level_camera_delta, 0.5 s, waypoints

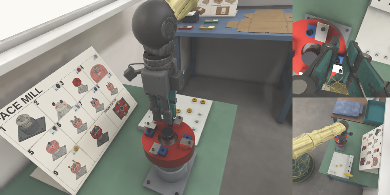R 2 342 367, 0 100 0, 46 0 89, 17. Base. Camera 522, -8 61 79, 99 14 0

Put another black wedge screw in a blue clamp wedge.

R494477540500518500500 B500500500
